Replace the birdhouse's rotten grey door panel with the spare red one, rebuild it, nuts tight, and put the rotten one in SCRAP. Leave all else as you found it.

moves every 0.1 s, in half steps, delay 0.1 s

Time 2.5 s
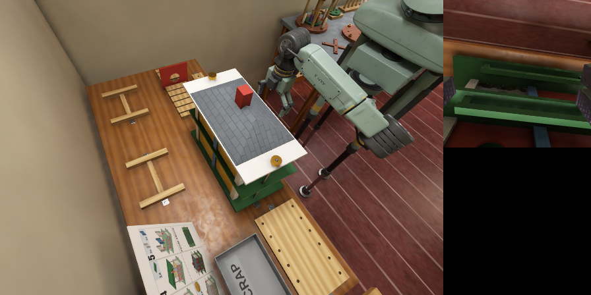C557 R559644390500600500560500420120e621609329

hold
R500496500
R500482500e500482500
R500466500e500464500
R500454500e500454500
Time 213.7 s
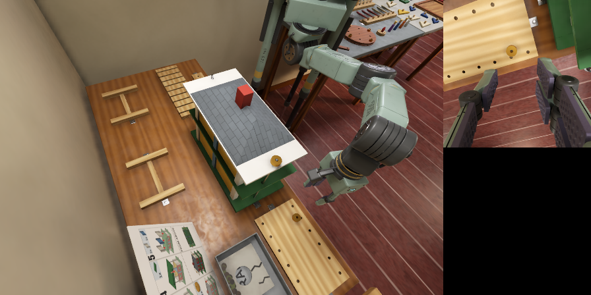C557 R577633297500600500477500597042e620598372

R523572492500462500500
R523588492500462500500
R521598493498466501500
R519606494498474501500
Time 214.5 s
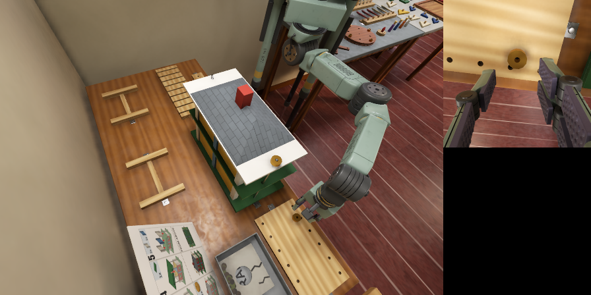C557 R584673295500600500441500581046e631616372

R500534500500500500500
R500516500
hold
hold
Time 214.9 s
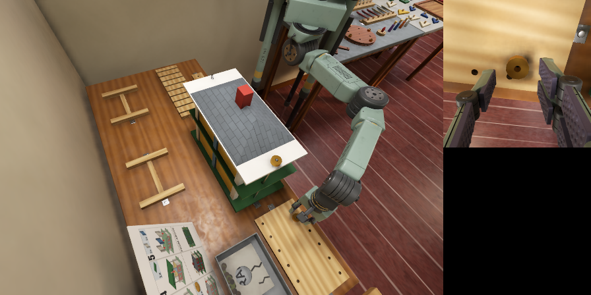C557 R584680295500600500441500581046e632621372

hold
R500508500
R501518502
R501532502
R501538502
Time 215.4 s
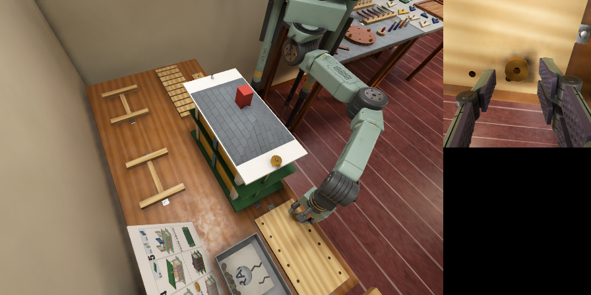C557 R584683295500600500441500581046e632622372

R500534500
R500524500
R500512500
hold
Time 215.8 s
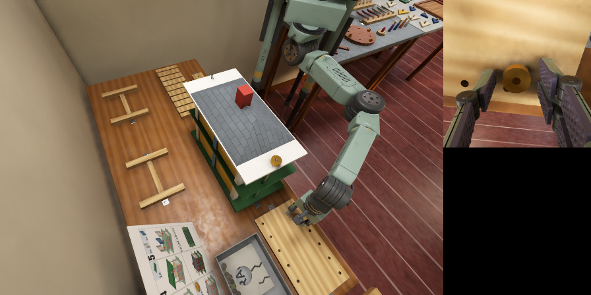C557 R584689295500600500441500581046e632625372

hold
R500500500500500500476
hold
hold
hold
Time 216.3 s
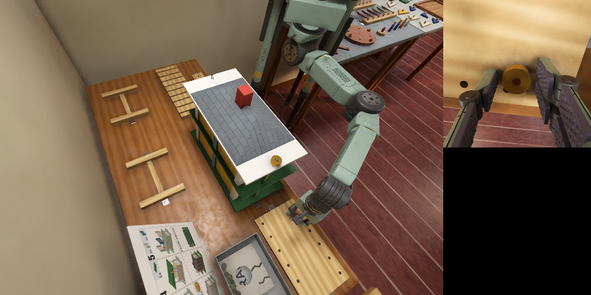C557 R584689295500600500441500581034e632625372

hold
hold
hold
R500498500500500500493
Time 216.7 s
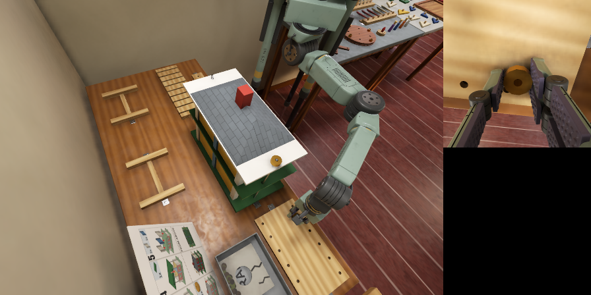C557 R584689295500600500441500581028e632625372

hold
hold
R500500500
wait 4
R500488500500496500500
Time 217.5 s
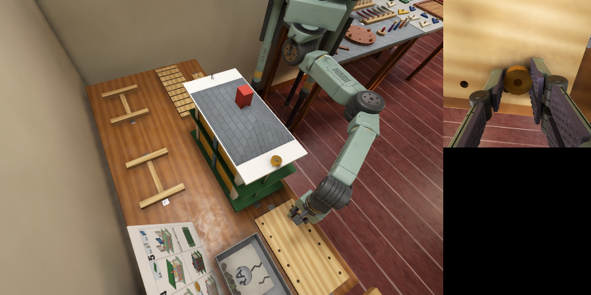C557 R584689295500600500441500581027e632625372

R500474500500494500500
R500452500500490500500
R500430500500484500500
R500410500500478500500
